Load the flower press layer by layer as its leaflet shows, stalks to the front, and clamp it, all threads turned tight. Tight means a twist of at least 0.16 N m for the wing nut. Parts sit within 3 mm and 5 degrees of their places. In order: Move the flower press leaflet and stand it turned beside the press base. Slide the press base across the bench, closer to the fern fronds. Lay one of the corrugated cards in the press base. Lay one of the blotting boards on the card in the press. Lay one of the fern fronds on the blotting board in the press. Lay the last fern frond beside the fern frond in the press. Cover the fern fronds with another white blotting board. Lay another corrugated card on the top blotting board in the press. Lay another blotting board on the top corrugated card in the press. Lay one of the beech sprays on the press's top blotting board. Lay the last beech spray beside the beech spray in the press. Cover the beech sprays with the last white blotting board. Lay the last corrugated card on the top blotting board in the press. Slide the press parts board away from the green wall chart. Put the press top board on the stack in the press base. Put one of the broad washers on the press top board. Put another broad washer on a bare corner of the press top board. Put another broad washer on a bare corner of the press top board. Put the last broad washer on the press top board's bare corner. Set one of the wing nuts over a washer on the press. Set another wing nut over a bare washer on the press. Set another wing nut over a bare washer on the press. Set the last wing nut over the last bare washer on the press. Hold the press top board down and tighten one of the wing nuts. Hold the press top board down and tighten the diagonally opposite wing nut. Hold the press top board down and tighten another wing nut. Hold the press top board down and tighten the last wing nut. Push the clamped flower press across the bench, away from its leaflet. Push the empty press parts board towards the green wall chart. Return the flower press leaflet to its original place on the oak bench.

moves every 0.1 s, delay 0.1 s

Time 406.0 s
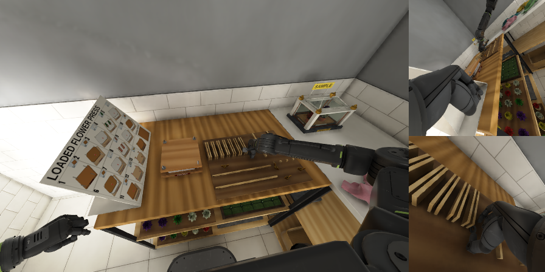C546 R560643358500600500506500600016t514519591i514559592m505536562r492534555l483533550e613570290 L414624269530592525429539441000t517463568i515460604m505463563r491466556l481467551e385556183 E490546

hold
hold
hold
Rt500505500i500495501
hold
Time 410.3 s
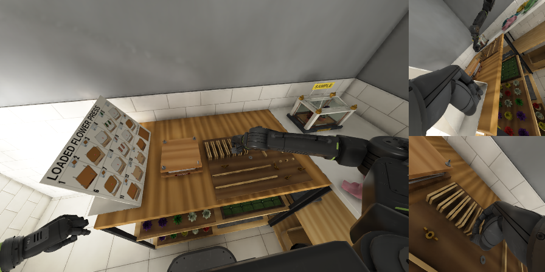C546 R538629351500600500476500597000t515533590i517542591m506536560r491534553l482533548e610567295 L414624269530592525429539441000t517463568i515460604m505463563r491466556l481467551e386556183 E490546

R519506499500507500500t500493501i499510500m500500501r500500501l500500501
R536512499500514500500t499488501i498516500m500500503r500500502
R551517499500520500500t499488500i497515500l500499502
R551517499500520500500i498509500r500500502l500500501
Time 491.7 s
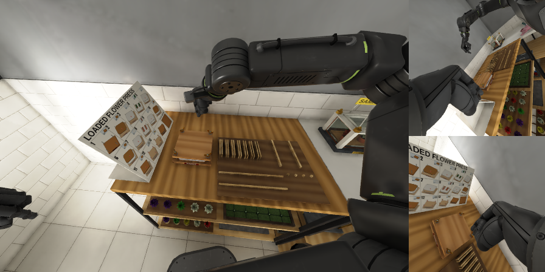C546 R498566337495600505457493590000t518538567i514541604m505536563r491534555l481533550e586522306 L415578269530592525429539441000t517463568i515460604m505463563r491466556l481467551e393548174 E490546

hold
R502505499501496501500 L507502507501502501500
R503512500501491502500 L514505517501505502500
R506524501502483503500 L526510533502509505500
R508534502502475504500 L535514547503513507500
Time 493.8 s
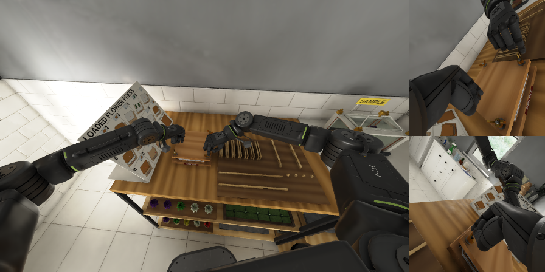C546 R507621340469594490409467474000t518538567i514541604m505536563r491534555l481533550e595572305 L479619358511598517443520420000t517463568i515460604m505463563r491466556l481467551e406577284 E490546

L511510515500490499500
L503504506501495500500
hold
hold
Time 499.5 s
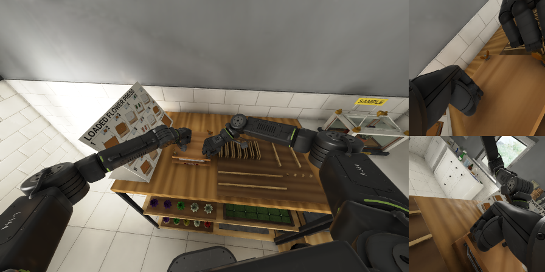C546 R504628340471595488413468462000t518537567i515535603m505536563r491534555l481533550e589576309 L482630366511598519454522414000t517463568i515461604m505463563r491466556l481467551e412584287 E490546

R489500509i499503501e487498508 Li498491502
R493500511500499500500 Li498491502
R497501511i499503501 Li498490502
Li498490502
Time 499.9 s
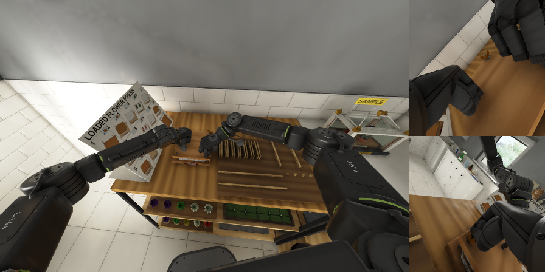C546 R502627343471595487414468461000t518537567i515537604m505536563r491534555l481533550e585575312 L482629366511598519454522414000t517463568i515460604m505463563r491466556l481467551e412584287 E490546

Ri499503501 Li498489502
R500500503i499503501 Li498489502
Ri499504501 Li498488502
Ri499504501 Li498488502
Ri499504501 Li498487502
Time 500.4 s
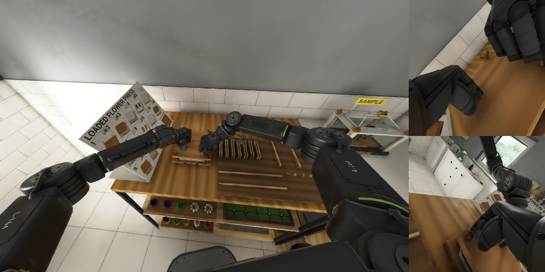C546 R502627344471595487414468461000t518537567i515539604m505536563r491534555l481533550e585575312 L482629366511598519454522414000t517463568i514459605m505463563r491466556l481467551e412584287 E490546

R500501503 Li498487502
R501501509i499505501 Li498487502
R502501514500499500500 Li498487502
R505501517i499505501
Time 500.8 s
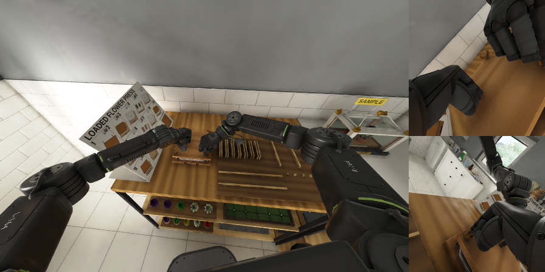C546 R502627345471595487414468461000t518537567i514541605m505536563r491534555l481533550e583575313 L482629366511598519454522414000t517463568i514459605m505463563r491466556l481467551e412584287 E490546

R509502516500499500500 Li498488502
R513502512500499500500 Li498488502
R515502507i499501500 Li498488502
R515502501500499500500 Li498488502
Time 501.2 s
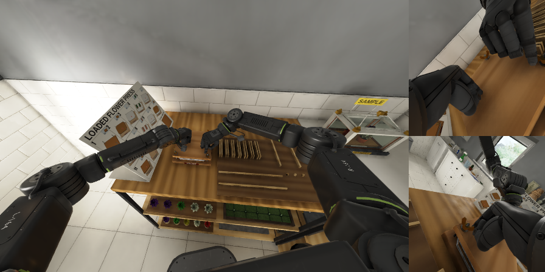C546 R505627349471595487414468460000t518537567i514545606m505536563r491534555l481533550e583576313 L482629366511598519454522414000t517463568i514458605m505463563r491466556l481467551e412584287 E490546

R513502496i500498500 Li498488502
R509502491499499500500 Li498488502
R506502487499499500500i500497499 Li498488502
R501502483499498500500i501495498 Li498488502
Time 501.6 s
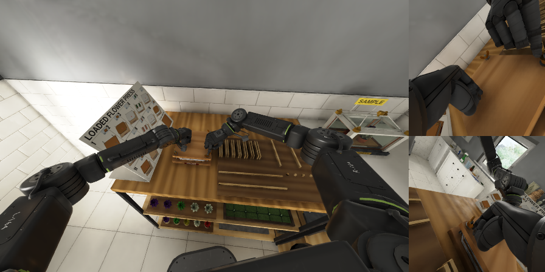C546 R509627347471595487415468459000t518537567i514544606m505536563r491534555l481533550e587576311 L482629365511598519454522414000t517463568i514459605m505463563r491466556l481467551e412584287 E490546

R497502482i501495498e508497497 Li498487502
R492502484 Li498487502
R489501489500499500500i499501501 Li498487502
R486501494500498500500i499501501
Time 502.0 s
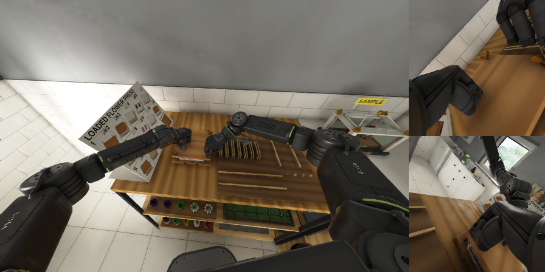C546 R507627342471595486415468458000t518537567i515535602m505536563r491534555l481533550e588575310 L482629366511598519454522414000t517463568i514459605m505463563r491466556l481467551e411584287 E490546

R486501499i499502501
R487501506i499504501
R489501511499499500500i499506502
R494501516i499506502 Li498488502
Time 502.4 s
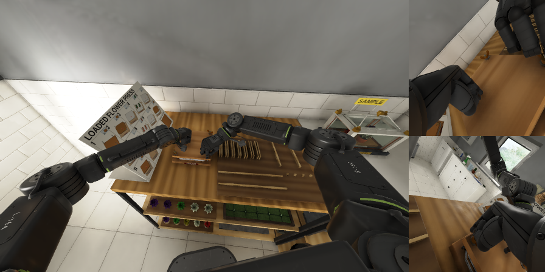C546 R503627341471595486416468456000t518537567i515536603m505536563r491534555l481533550e584576312 L482629366511598519454522414000t517463568i514458605m505463563r491466556l481467551e412584287 E490546

R498501518500499500500i499506502 Li498488502
R503501519i499504501 Li498488502
R506501519500499500500i499504501 Li498488502
R510501516500499500500 Li498488502
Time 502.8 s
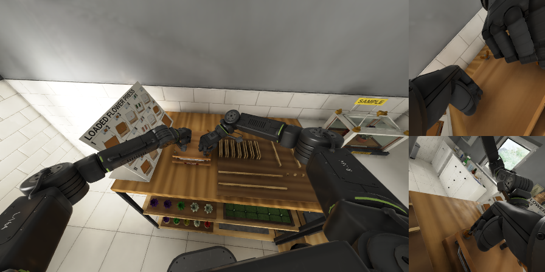C546 R502627347471595485417468455000t518537567i514541605m505536563r491534555l481533550e580576314 L482629366511598519454522414000t517463568i514458605m505463563r491466556l481467551e412584287 E490546

R513501512 Li498488502
R515502506 Li498488502
R515502501500499500500 Li498488502
R512502494i500499500 Li498488502
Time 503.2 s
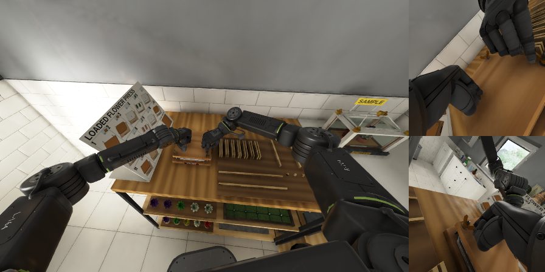C546 R506627350471595485417468454000t518537567i514544606m505536563r491534555l481533550e581576314 L482629366511598519454522414000t517463568i514458605m505463563r491466556l481467551e412584287 E490546

R509502489i500498499e514496495 Li498488502
R505502486500499500500i500497499 Li498488502
R501502484500498500500 Li498488502
R496502483i500497499
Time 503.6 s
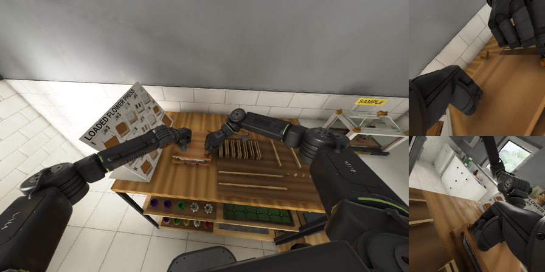C546 R509627346471595485418468453000t518537567i514542605m505536563r491534555l481533550e585575312 L482630365511598519454522414000t517463568i514459605m505463563r491466556l481467551e412584287 E490546

R492501484
R489501489
R488501495
R490501500
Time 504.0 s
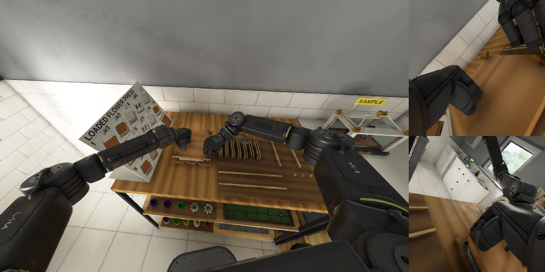C546 R506628341472595485418468452000t518537567i515536603m505536563r491534555l481533550e586576311 L482630366511598519454522414000t517463568i514458605m505463563r491466556l481467551e412584287 E490546

R492501504i499505502
R495501504
Ri499506502
Li498488502
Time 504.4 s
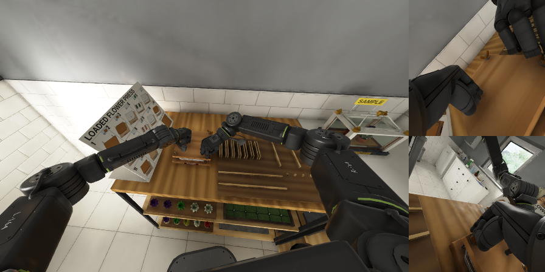C546 R504628341472595484418468452000t518537567i515537603m505536563r491534555l481533550e584576312 L482630366511598519454522414000t517463568i514458605m505463563r491466556l481467551e412584287 E490546

Li498488502
Ri499505502 Li498488502
Ri499506502 Li498488502
Ri499505501 Li498488502
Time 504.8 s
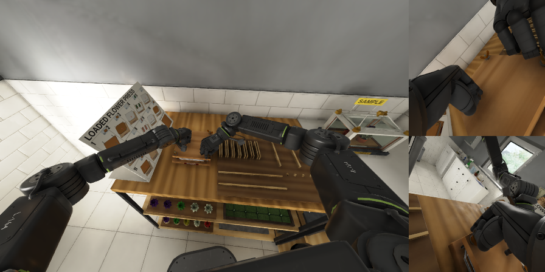C546 R504628341472595485418468452000t518537567i515539604m505536563r491534555l481533550e584576312 L482630366511598519454522414000t517463568i514458605m505463563r491466556l481467551e412584287 E490546

R499501503i499503500 Li498488502
R499501504i499505501 Li498488502
R498501506 Li498488502
R497501507i500499500 Li498488502
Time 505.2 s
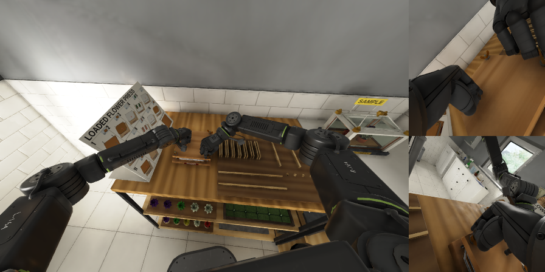C546 R504628341472595484418468452000t518537567i514541604m505536563r491534555l481533550e583576312 L482630366511598519454522414000t517463568i514458605m505463563r491466556l481467551e412584287 E490546

R496501509i500497500 Li498488502
R495501510500500500500i500496499 Li498488502
R495501511i500496498
R496501512
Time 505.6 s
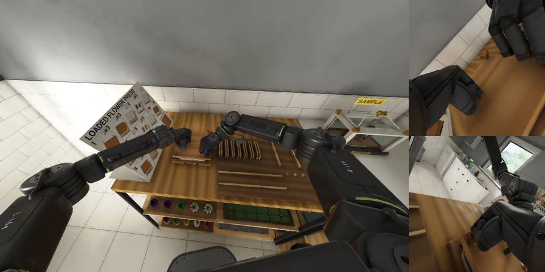C546 R502628343472595484419468452000t518537567i515539604m505536563r491534555l481533550e581577314 L482630366510598519454522414000t517463568i514457605m505463563r491466556l481467551e412584288 E490546

R497501513i500498499
R498501514i500499500
R498501514i501496498 Li499491501
Ri500497499
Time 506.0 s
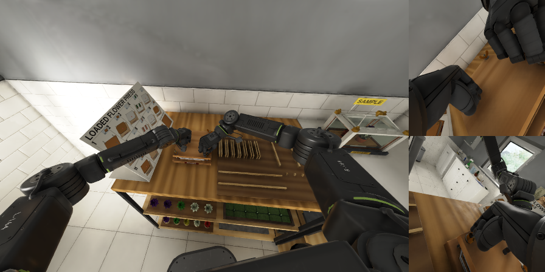C546 R502628345472595484419468452000t518537567i515537603m505536563r491534555l481533550e579577315 L481630366510598520455522414000t517463568i513454606m505463563r491466556l481467551e411584288 E490546

hold
R499501509
Ri501495498 Li499494500
Ri501495497
R498501510 Li499495500
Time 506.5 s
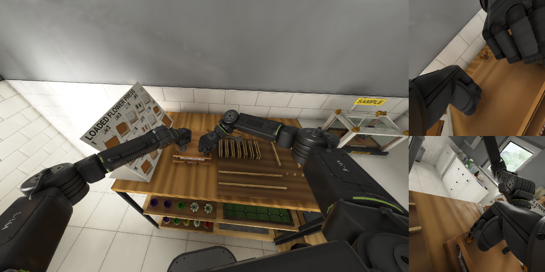C546 R502628345472595484419468452000t518537567i515537603m505536563r491534555l481533550e579577315 L481630366510597520455522414000t517463568i513453606m505463563r491466556l481467551e412584288 E490546

R496501510
R496501510 Li500496500
Ri501496499 Li500496500
Ri501496499 Li500497500
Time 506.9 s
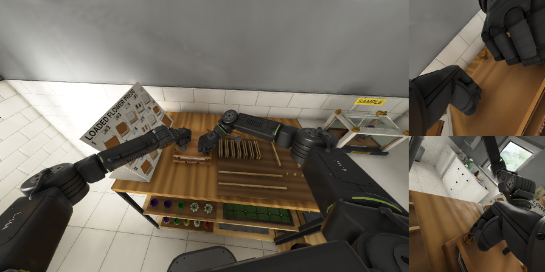C546 R501628345472595484418468452000t518537567i516534601m505536563r491534555l481533550e578577315 L481630366510597520455522414000t517463568i513452606m505463563r491466556l481467551e411584288 E490546

Ri500496498 Li500498500
Ri500494497 L501515501i500499500
Ri497494497 Li500499500
R497501504i498492496 Li500500499
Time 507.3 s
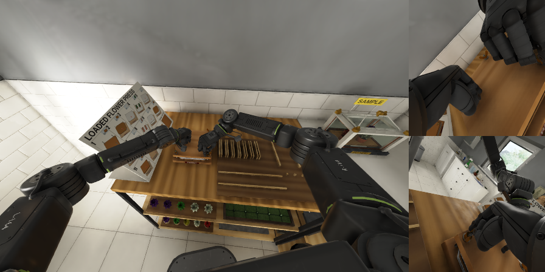C546 R501628345472595484418468452000t518537567i516536603m505536563r491534555l481533550e578577315 L481630366510597520455522414000t517463568i513454606m505463563r491466556l481467551e411584288 E490546

R498500504i500494497 Li500500499
R499496502 L501514500
R500490503500501500500i500497498e506491500 L501512500i500501499
R501485510500506499500 L500505500
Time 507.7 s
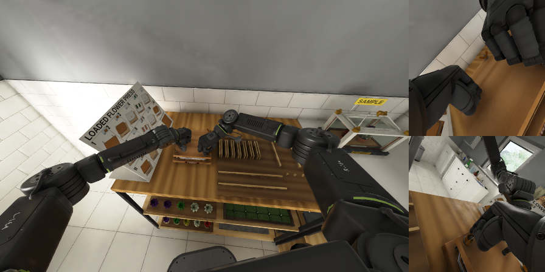C546 R501627344472595484418468452000t518537567i516533602m505536563r491534555l481533550e580576314 L482630366511598520455522414000t517463568i514455606m505463563r491466556l481467551e412584287 E490546

R500483521501512498500i500499499 L500497499i501502499
R499485537502521496500 L498488502499497501500
R499494546501528494500i498503502 L496480507501493500500i501503499
R499497550502532493500i498507503e492488506 L492478514504486499500i500501500
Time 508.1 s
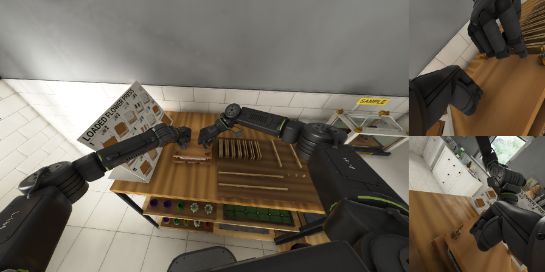C546 R501622354474596490408472472000t518537567i516533602m505536563r491534555l481533550e581572312 L481626365509598519458521412000t517463568i515460605m505463563r491466556l481467551e412582285 E490546

R499500551502533494500i499507503e488489507 L488483522506480499500
R499500545503528495500i500502501 L486490528507475499500
R499501535502521496500 L485495531507473499500e521506508
R499501520502513497500i500501500 L487497526506477498500
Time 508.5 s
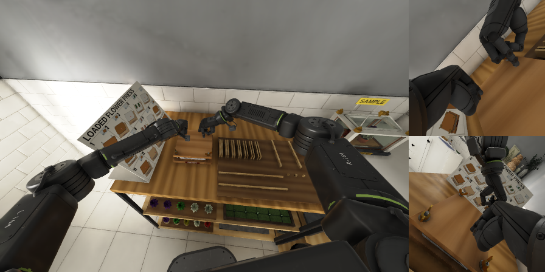C546 R501622371479598500402479504000t518537567i515539604m505536563r491534555l481533550e577568315 L476622375504596527483528405000t517463568i515459605m505463563r491466556l481467551e416584288 E490546

R500500509i499501500 L490498519505483499500
R500499501 L494498510504490500500
L497499504502495500500
L499500500501498500500
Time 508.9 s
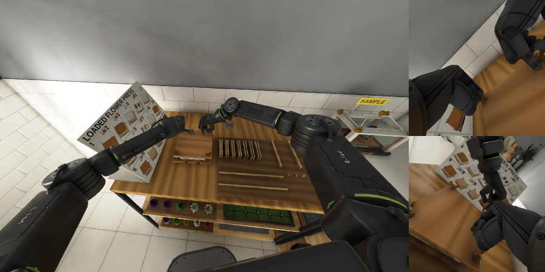C546 R501622373480598502402480509000t518537567i515540604m505536563r491534555l481533550e576568315 L474621381501595532499532405000t517463568i515459605m505463563r491466556l481467551e420585289 E490546

hold
hold
hold
L500499499
R500502500 L500500499
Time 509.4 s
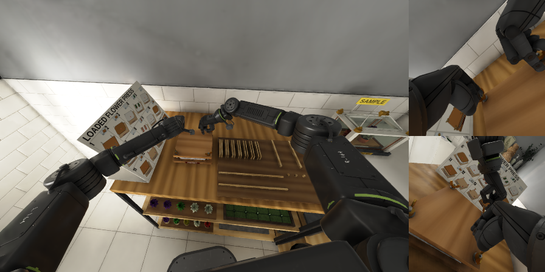C546 R501623373480598503402480509000t518537567i515540604m505536563r491534555l481533550e576568315 L474621381500595532499532405000t517463568i515459605m505463563r491466556l481467551e420585289 E490546

R500509502500499500500 L500503501500498500500
R500516504499497500500 L500507502501497500500
R499519505 L500510502
R500518503 L500511501
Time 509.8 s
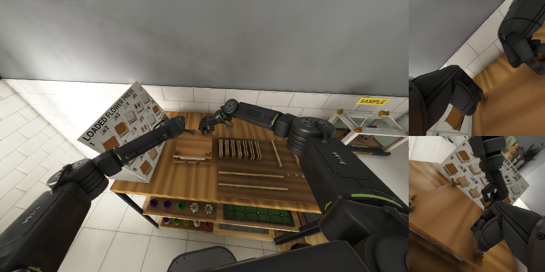C546 R501627375480598501402480507000t518537567i515540604m505536563r491534555l481533550e572571316 L474623382500594533502533406000t517463568i515459605m505463563r491466556l481467551e422586289 E490546

R499513501 L500510499500499500500
R500511499i500502501 L498508497
R500514499 L495505495500500500500
R501517499500499499500i500502501 L490503495500501500500
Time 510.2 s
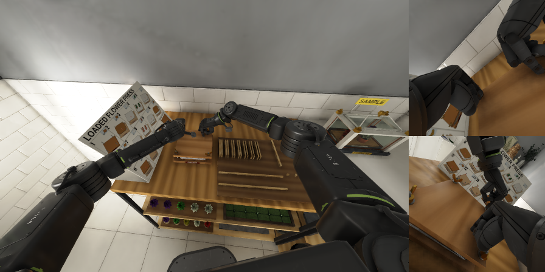C546 R500629377479598501402479507000t518537567i515539604m505536563r491534555l481533550e570573317 L473626382499594533502533406000t517463568i515459605m505463563r491466556l481467551e422588290 E490546

L486502499500502500500
L484502505
Ri499503501 L486501511499502500500
L488501515
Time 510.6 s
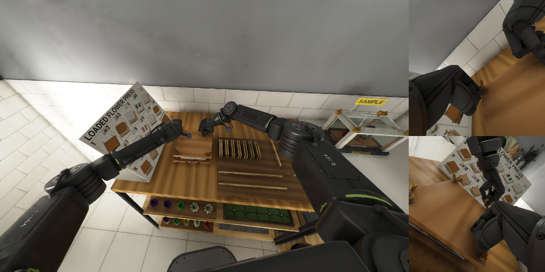C546 R500629377479598502403479506000t518537567i515538604m505536563r491534555l481533550e569574318 L468627383500594533500533406000t517463568i515461604m505463563r491466556l481467551e419588289 E490546

Ri499504501 L491500517500501500500
L496500517500501500500
L502500516500502500500
Ri499502501 L507501513i499495502
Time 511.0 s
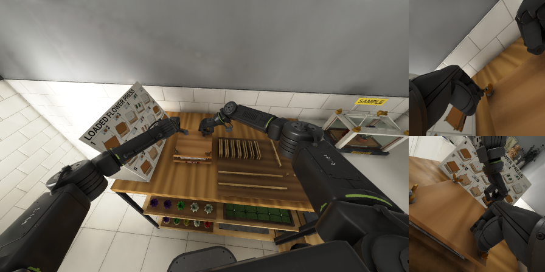C546 R500629378479598502403479506000t518537567i515538604m505536563r491534555l481533550e569574318 L467627389501595532498532405000t517463568i515464603m505463563r491466556l481467551e422586291 E490546

L512501508500502500500i499494502
Ri499503501 L515501503i498494502
Ri499505502 L516501498i499494502e506499503
Ri499506502 L517501493500502500500
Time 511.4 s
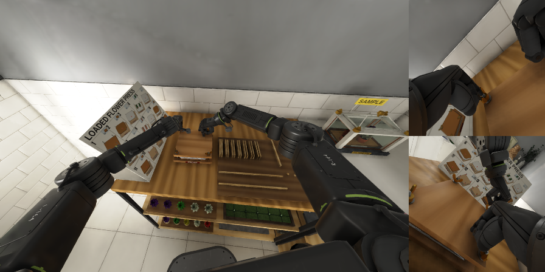C546 R500629378479598501402479506000t518537567i515537604m505536563r491534555l481533550e570574318 L471627390501595532497532405000t517463568i514459605m505463563r491466556l481467551e426585293 E490546

Ri499508502 L515500489i499497501
L511500486500502500500
L506501484i500501500m500500499
Ri499506502 L500501485500502500500
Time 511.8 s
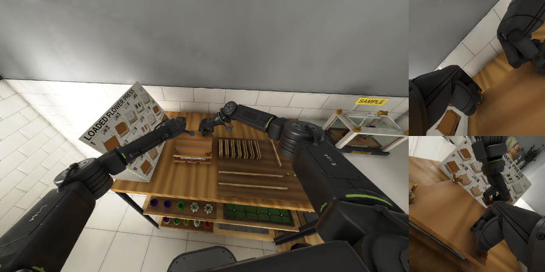C546 R500629377479598501403479506000t518537567i515539604m505536563r491534555l481533550e569574317 L475627385502594533495533406000t517463568i513453607m505463563r491466556l481467551e423586291 E490546

L494501488i500504499
L489501492i500505499
Ri498508502 L485501498499501500500i501506498
L484501503500502500500i501506498
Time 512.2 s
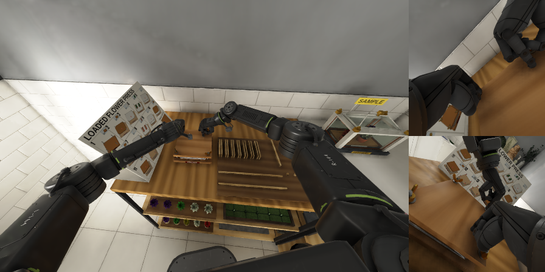C546 R500629377479598501403478506000t518537567i515539604m505536563r491534555l481533550e569574318 L472627382502594533493533406000t517463568i514454606m505463562r491466556l481467551e419587289 E490546

R500517499 L484501509500502500500i501506498
Ri498508502 L485501513i501506498
L487501516499501500500i501505498
L491501518500501500500i500503499
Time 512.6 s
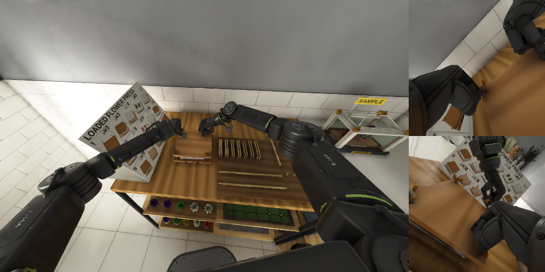C546 R500629378479598501403478506000t518537567i514540604m505536563r491534555l481533550e569574318 L467627385503595533491533406000t517463568i515465602m505463562r491466556l481467551e418586290 E490546

L498501517500502500500i500501500
Ri498509502 L503501515i499498501
L508501512500501500500
L513501507500501500500i499495502
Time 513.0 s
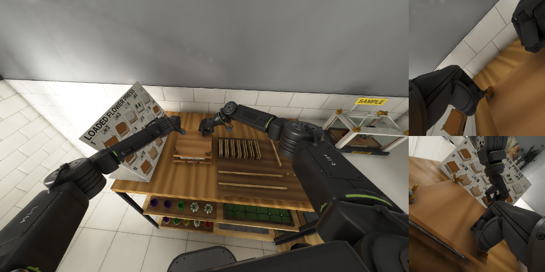C546 R500629378479598502403479506000t518537567i515540604m505536563r491534555l481533550e569574318 L467627390504595532489533406000t517463568i516469601m505463562r491466556l481467551e422584292 E490546

L516502502500502500500e508497504
L517502496i498492503
Ri498509502 L518502491i498492503
L519502487500502499500i498493503
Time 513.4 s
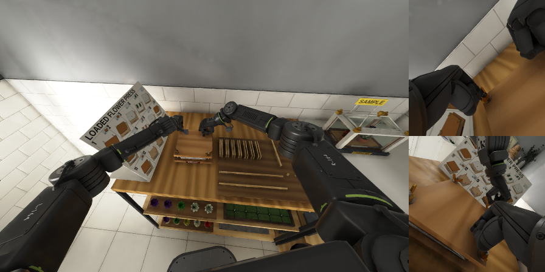C546 R501629378479598502402479506000t518537567i515537604m505536563r491534555l481533550e570574318 L472627389504594533488533406000t517463568i515460604m505463562r491466556l481467551e424584293 E490546

Ri498512503 L515503485i499496501
Ri498513503 L508503484500502500500i499499500
Ri498510502 L498502486499502500500i500501499
Ri498510502 L492501489499502500500i500502499
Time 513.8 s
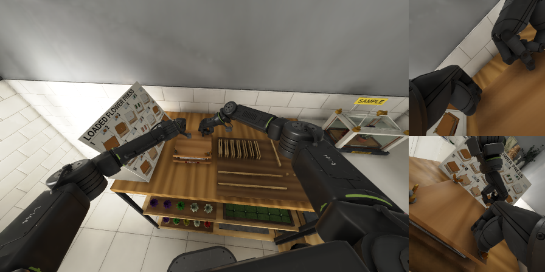C546 R500629377478598501403478506000t518537567i514541605m505536563r491534555l481533550e569574318 L474627383505594533486533407000t517463568i514455606m505463562r491466556l481467551e419586290 E490546

L488501495i500502499
L487501500500501500500i500502499
Ri498510502 L488501504500501500500i500500499
L490502505
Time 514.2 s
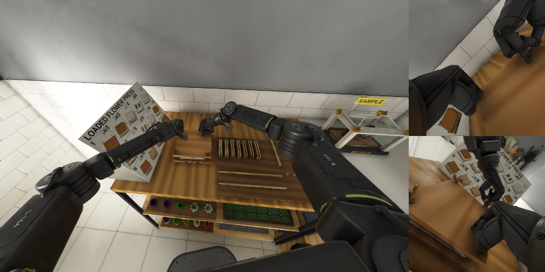C546 R500629377478598501403478506000t518537567i514541605m505536563r491534555l481533550e569574318 L470627382505594533484533407000t517463568i515461604m505463562r491466556l481467551e416586289 E490546

Ri498511502 L493502505
Li499498500
Li499496501
Ri498512502
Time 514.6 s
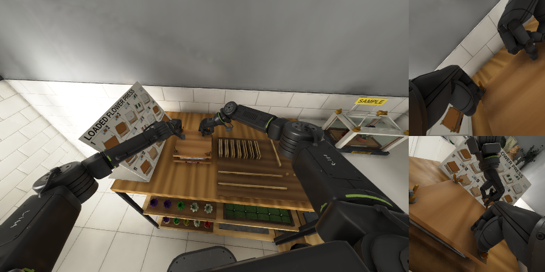C546 R500629377478598501403478506000t518537567i514541605m505536563r491534555l481533550e569574318 L469627383505594532484533407000t517463568i515462604m505463562r491466556l481467551e415585289 E490546

Li499495501
hold
Ri498513502 L498501503
L494501507500501500500i499497501
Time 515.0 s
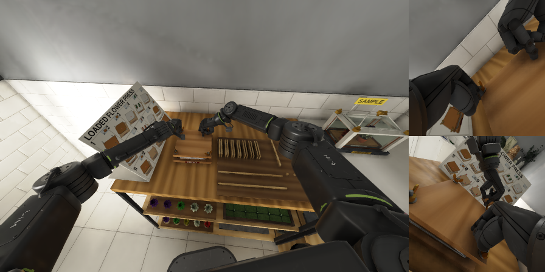C546 R500629377478598501403478506000t518537567i514541605m505536563r491534555l481533550e569574318 L469627383505594532484533407000t517463568i515462604m505463562r491466556l481467551e415585289 E490546

L490502511
Ri498514502 L490502516500502500500
L494502518
L500501517i499496501
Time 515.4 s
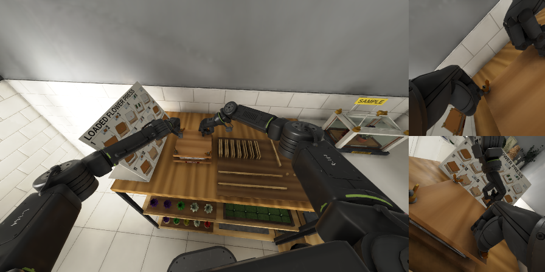C546 R501629378478598502403478506000t518537567i514541605m505536563r491534555l481533550e569574318 L466627387506594532482533407000t517463568i515463603m505463562r491466556l481467551e417584290 E490546

L504501515500501499500
L510501511500502499500i498492502
L513502506500502500500i498492503
L515502500i498491503
